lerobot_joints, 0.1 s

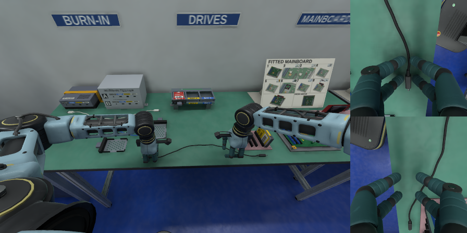R joints 103 15 -125 79 111 -62 32, 517 -76 51, -1 1 -100, 92 38 0, 23, tips 19 -20 131, 19 19 131, -19 19 131, -19 -19 131. L joints 60 66 -81 121 70 -80 78, 386 244 15, 1 -1 -100, -92 -38 0, 5, tips 19 9 131, 19 -12 131, -19 -16 131, -19 14 131. Torso joints 722. Base. Camera 129 31 576, 67 26 -69, 37 -93 0
{"right_j1.pos": 103.1, "right_j2.pos": 15.4, "right_j3.pos": -125.4, "right_j4.pos": 79.3, "right_j5.pos": 111.2, "right_j6.pos": -62.1, "right_j7.pos": 32.2, "right_grip.pos": 20, "right_thumb_x.pos": 18.6, "right_thumb_y.pos": -19.7, "right_thumb_z.pos": 130.6, "right_index_x.pos": 18.6, "right_index_y.pos": 19.4, "right_index_z.pos": 130.9, "right_middle_x.pos": -18.6, "right_middle_y.pos": 19.4, "right_middle_z.pos": 130.9, "right_ring_x.pos": -18.6, "right_ring_y.pos": -19.3, "right_ring_z.pos": 130.9, "left_j1.pos": 60.1, "left_j2.pos": 66.3, "left_j3.pos": -80.8, "left_j4.pos": 120.8, "left_j5.pos": 70.3, "left_j6.pos": -79.7, "left_j7.pos": 77.6, "left_grip.pos": 5, "left_thumb_x.pos": 18.6, "left_thumb_y.pos": 9.3, "left_thumb_z.pos": 131.0, "left_index_x.pos": 18.6, "left_index_y.pos": -12.0, "left_index_z.pos": 130.8, "left_middle_x.pos": -18.6, "left_middle_y.pos": -15.6, "left_middle_z.pos": 131.0, "left_ring_x.pos": -18.6, "left_ring_y.pos": 13.8, "left_ring_z.pos": 130.9, "t1.pos": 721.6, "forward.pos": 0.0, "left.pos": 0.0, "turn_left.pos": 0.0}

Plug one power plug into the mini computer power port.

{"right_j1.pos": 103.2, "right_j2.pos": 15.4, "right_j3.pos": -125.4, "right_j4.pos": 79.3, "right_j5.pos": 111.2, "right_j6.pos": -62.1, "right_j7.pos": 32.1, "right_grip.pos": 21, "right_thumb_x.pos": 18.6, "right_thumb_y.pos": -19.9, "right_thumb_z.pos": 130.6, "right_index_x.pos": 18.6, "right_index_y.pos": 19.9, "right_index_z.pos": 130.7, "right_middle_x.pos": -18.6, "right_middle_y.pos": 19.9, "right_middle_z.pos": 130.7, "right_ring_x.pos": -18.6, "right_ring_y.pos": -19.9, "right_ring_z.pos": 130.7, "left_j1.pos": 59.8, "left_j2.pos": 66.5, "left_j3.pos": -80.9, "left_j4.pos": 120.8, "left_j5.pos": 70.3, "left_j6.pos": -79.1, "left_j7.pos": 77.4, "left_grip.pos": 0, "left_thumb_x.pos": 18.6, "left_thumb_y.pos": 4.3, "left_thumb_z.pos": 131.1, "left_index_x.pos": 18.6, "left_index_y.pos": -8.0, "left_index_z.pos": 130.8, "left_middle_x.pos": -18.6, "left_middle_y.pos": -10.7, "left_middle_z.pos": 131.0, "left_ring_x.pos": -18.6, "left_ring_y.pos": 9.3, "left_ring_z.pos": 130.9, "t1.pos": 721.3, "forward.pos": 0.0, "left.pos": 0.0, "turn_left.pos": 0.0}
